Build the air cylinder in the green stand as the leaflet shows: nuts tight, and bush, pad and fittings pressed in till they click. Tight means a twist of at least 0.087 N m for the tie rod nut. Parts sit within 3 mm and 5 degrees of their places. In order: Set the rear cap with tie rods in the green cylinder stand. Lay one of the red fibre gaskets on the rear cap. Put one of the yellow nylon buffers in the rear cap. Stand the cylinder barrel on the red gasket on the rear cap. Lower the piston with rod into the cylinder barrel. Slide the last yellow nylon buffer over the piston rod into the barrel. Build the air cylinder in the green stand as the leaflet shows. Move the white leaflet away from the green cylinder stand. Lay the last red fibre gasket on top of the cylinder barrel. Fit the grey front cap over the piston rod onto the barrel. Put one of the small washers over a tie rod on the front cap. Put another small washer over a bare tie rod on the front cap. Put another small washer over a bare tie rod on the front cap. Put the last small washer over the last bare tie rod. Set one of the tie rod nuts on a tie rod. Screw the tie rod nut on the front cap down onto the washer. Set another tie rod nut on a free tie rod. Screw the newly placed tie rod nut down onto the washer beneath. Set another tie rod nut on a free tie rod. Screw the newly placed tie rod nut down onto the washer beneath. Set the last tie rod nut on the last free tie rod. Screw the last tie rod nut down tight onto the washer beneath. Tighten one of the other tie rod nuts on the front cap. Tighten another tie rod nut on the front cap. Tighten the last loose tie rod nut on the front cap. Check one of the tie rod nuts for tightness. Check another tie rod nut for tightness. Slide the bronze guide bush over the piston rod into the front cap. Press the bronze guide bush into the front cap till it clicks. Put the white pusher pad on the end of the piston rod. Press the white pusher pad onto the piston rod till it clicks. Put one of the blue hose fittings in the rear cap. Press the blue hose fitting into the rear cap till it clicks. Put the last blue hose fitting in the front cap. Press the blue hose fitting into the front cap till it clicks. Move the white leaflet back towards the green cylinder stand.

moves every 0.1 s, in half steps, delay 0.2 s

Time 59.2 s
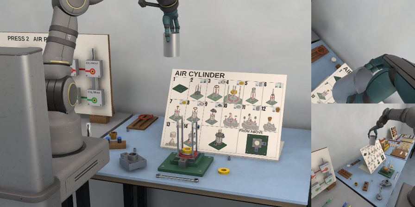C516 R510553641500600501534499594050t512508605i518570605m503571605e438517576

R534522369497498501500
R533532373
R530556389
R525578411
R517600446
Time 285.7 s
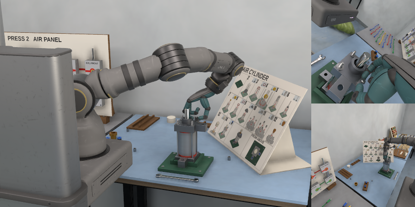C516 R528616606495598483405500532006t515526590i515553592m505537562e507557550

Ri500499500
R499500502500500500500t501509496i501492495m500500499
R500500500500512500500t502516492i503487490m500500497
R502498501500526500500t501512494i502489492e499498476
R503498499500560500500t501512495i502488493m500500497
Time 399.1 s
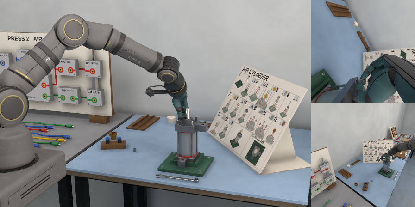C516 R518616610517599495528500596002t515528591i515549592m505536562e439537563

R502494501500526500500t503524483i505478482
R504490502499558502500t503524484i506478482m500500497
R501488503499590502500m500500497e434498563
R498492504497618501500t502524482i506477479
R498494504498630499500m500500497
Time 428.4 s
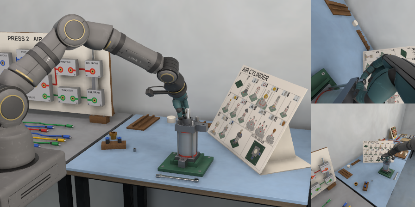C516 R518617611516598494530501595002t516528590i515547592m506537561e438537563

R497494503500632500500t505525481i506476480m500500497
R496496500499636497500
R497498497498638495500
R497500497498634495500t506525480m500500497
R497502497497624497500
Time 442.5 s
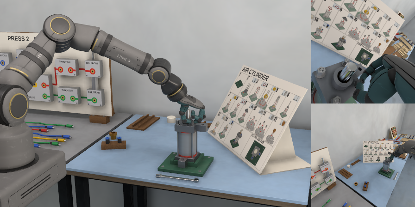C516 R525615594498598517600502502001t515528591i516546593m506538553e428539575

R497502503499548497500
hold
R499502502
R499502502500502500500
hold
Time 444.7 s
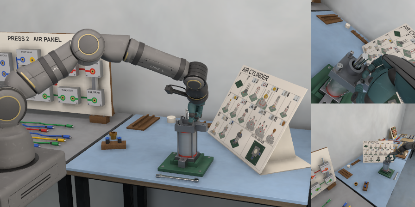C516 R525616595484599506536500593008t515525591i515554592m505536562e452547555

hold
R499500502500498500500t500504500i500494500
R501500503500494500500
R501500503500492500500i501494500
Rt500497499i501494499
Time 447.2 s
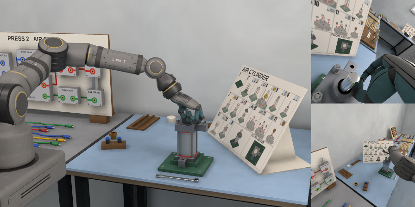C516 R524616594509598515586500450000t517529590i515547592m505537553e419556589

R501498503500488500500t500509495i502491494
R502494505500460500500t500499500i500500501
R506490507501430503500i500501500
R507490505501400503500t500498500i500502500e554388405
R506492501502384501500t501497500i500502499e578394375
R503496497501372498500t500495499i499505499
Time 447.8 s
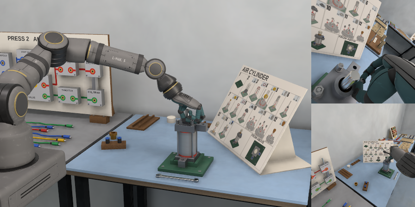C516 R524615595505599516595500467002t517528590i515548593m505537553e421549586

R503498497501364498500t499496500m500499504
R503500499501360498500t498498500m500500505
R502504501503364499500t498501500m500500506
R499506502504382502500m500500505
R498506504504406502500t499501500m500500504
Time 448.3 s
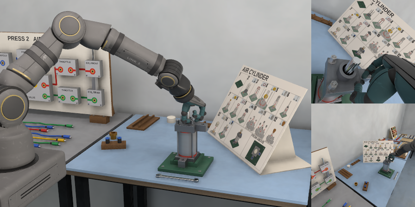C516 R525615595491599514588501547009t517524590i515553591m505537555e439536561

R497504501501440503500
R497502501m500500502
hold
hold
hold
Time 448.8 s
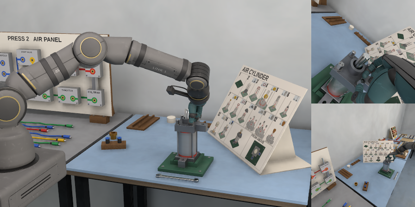C516 R525616595484599505532500595008t515525590i515554592m505537562e452548555

R500500500500498500500t500502500i500498500
R500500500500496500500t500504500i501495500
R500500500500494500500t500504500
R500500500500494500500i501495500
Rt499497500i500495500
R499500502500500500500t500502498i500496498
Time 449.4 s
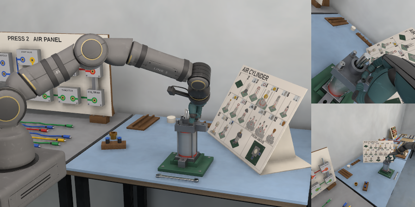C516 R524616595483598505530500595003t515527590i515550592m505536562e453549554

R498500499500510500500t501513493i502487492m500500498
R499498497500526500500t503518489i504484487m500500497
R500496496500562500500t502513493i503487491e455442520
R499494497500596500500t502514493i502485491m500500497
R499492497500624500500t501515492i503484490m500500497
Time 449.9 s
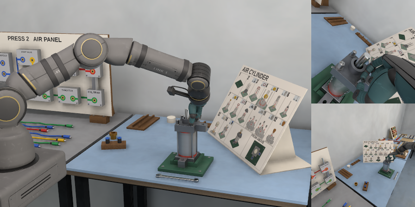C516 R525616595484598506534500594001t515528590i517548591m505537561e452548555

R500490500500634500500t501518490i504483488
R499490502498636499500t502520487i505481485m500500497
R498490504498632499500t503524483i506478481e401520619
R497492503499626497500t503524482i506478479m500500498e403568639
R495496502499620497500t502524482m500500498e411608636
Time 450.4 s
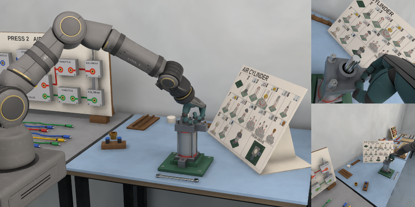C516 R525616594492598516593501538000t516529590i515547592m505537557e436535564

R496496505500600496500
R497500503500576496500
R499500502499546497500i506477479m500501499
hold
hold
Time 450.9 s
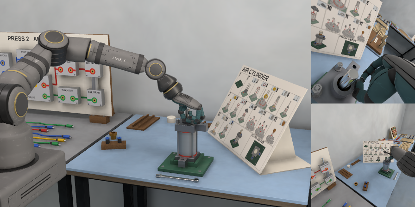C516 R524616594507598516591500458000t516529591i515547592m505537554e420552588

hold
R501500503500496500500t501521485i505479483
R500498504500488500500t500510495i502490494
R502494505499460502500t500499500i500500501
R506490507499428502500i500501500
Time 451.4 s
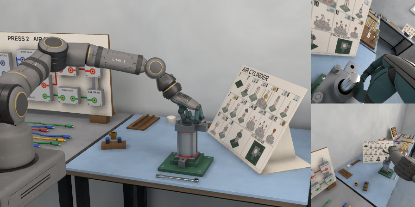C516 R524616594509598515587500450000t516530591i515547592m505538553e419556589

R507492503501400503500t500498500i500502500
R506492501502384501500t501498500i500502499e579392371
R505496498500372500500t500495499i499505499
R503498497501364498500m500499504
R503502499503360499500t498496499m500500505
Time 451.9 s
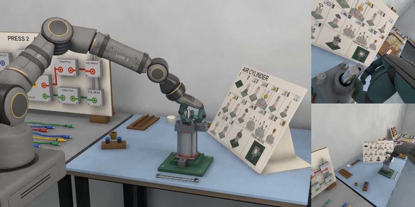C516 R525615595499599517600501499004t516527591i515549593m505538553e427539575

R499504502504364500500t499500500m500500505
R498504504504380500500t499502501m500500505
R498504504502404501500m500500504
R499502502501440503500m500500502
Rm500500502
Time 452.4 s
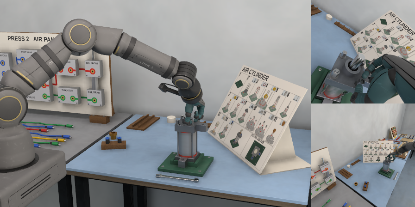C516 R525616595486599509556500583009t515524590i515554592m505537559e447541556

R498502499
R497502501500498500500
hold
R500500500
Rt500501500i501497500
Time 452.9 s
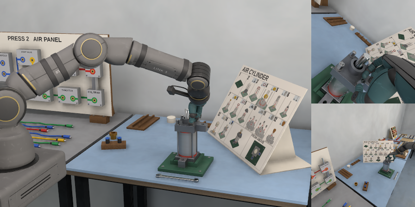C516 R524616595483598505532500595008t515525591i514554592m505537562e453548554

R500500500500498500500t500504500i501494500
R499500502500496500500
R499500502500494500500i501494499
R499498502500494500500t500497499
Rt501507495i502491494m500500499
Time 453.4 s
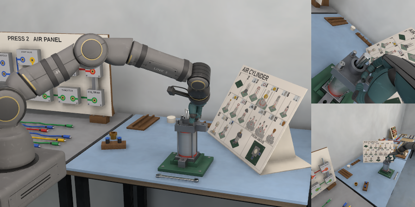C516 R524616595484599505531500595004t515527591i515551592m505537562e453549554

R500500500500500500500t502517489i503484488m500500497
R499500497500510500500t504525483i505478481
R497498497500524500500m500500497
R497496497500558500500t503525483i505477481m500500497e457442519
R497496497500592500500t502525482
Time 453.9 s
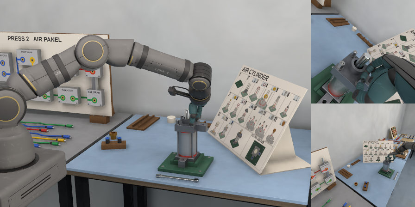C516 R525616595483598505529500596002t515528590i516547591m505537560e453549554

R499492497500622500500i506477480m500500497
R500490500498634499500
R499490502497636501500e405472585
R498490504498632499500t502524480m500500498e401516619
R497492503501628498500
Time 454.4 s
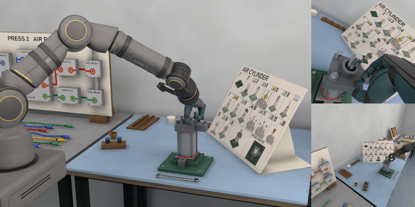C516 R525616594488598513576500565000t517529591i515547592m505537556e440536559

R496496505500622496500
R497498503500604496500i506477479m500501498
R497500503498580495500
R497502501499548497500
R499500502498524499500
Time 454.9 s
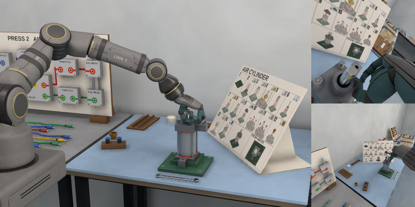C516 R525616594504598517595501469000t517529591i515547592m505537554e422548585

R501500503500508500500
hold
hold
R501500503500496500500t501523484i505478481
R500498504499488502500t500511494i502488493
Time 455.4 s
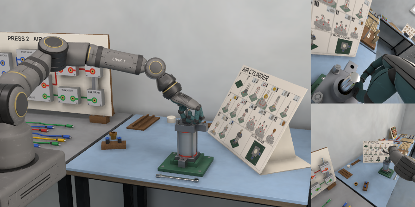C516 R524616594509598515587499450001t517529591i515547592m505538552e419556589

R502492505499460502500t500499500i500499500
R504490506501430503500i499501500
R507490505501400503500t500498500i499502500
R506492501502384501500t500498499i499502499e580394369
R505496498501372498500t501496499i500504499e595428360
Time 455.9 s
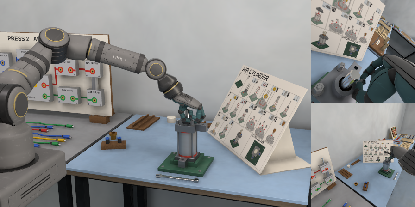C516 R525615595504599516597501474003t516528591i515548593m505538552e421549585

R503500497503364497500t499495499i499505499m500499504
R503502499503360497500t498496500m500498506
R499502502503364499500t498500501i500502500m500499506
R499504502502382501500m500500505
R498504504502406501500t499502500m500500504
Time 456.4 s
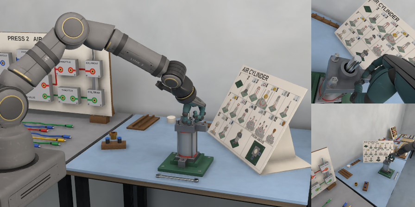C516 R525615595489599512576500565010t516523590i515554592m505536557e440536560

R499504502501440503500m500500503
Rm500500502
hold
hold
R498500499500500500500
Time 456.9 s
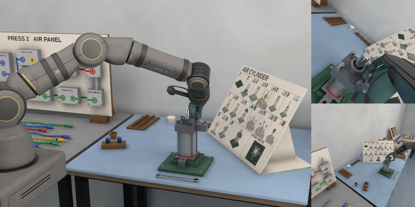C516 R525616595484599505532500595008t514525591i515554592m505536562e453548554

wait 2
R500500500500498500500t500501500i500497500
R500500500500496500500t500504500i500495500
R500500500500494500500i500495500
R499500502500494500500i501495500
Rt500498500i501495500
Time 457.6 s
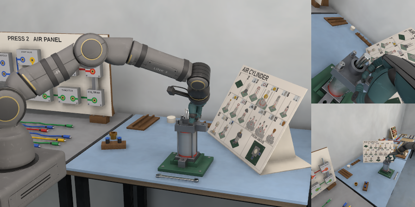C516 R524616595484599505531500595006t515526590i515552592m505536562e453549553

R499500502500500500500t501503498i501495497
R498500499500510500500t502514492i503487490m500500498
R499500497500526500500t504523485i505480483m500500497
R500496496500562500500t504524483i506479481
R500494496500596500500t504525483i506477481m500500497e433422530
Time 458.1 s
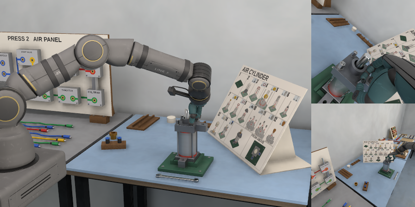C516 R524616595483598505529500596002t515527590i516547592m505536562e453549553

R499490497500624500500t502525482m500500497
R500488500498634499500i506477480
R499488502497636501500i506477479m500500497
R498490504500632500500
R497492503501628498500
